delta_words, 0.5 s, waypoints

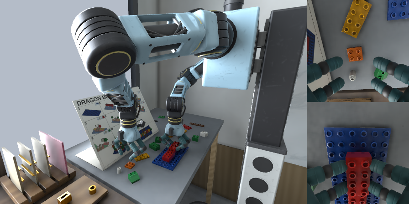R 99 406 654, 2 100 -1, 87 -3 -50, 25, tips 19 -20 108, 19 22 109, -19 21 109, -19 -20 109. L -95 370 545, -1 100 0, 80 0 -61, 40, tips 19 28 113, 19 -28 112, -19 -28 113, -19 28 112. Base. Camera 421, 0 26 97, 100 0 0

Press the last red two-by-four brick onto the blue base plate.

R down 18 cw 1 close 14t500508496i500483488m500484490r500513492 L right 0 tipleft 1 close 1t500500500i500499501m500500500r500501500 B500501500
